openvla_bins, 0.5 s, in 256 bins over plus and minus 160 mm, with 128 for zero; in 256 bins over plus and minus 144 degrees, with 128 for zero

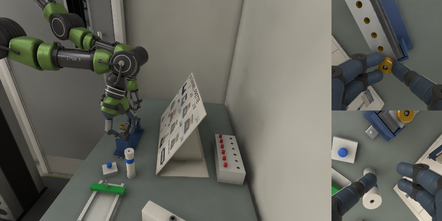R -146 75 656, 13 79 60, 70 -50 51, 24, tips 0 -21 145, 12 20 146, -12 20 147. L -151 -11 850, 8 92 39, -77 -19 60, 10, tips 0 14 145, 12 -13 146, -12 -11 145. Base. Camera 533, 2 -88 -47

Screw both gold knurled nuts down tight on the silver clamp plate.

130 127 129 127 82 103 49 128 128 128 128 128 128 128 128 128 130 128 128 127 176 154 0 128 128 128 128 128 128 128 127 129 128 128 128
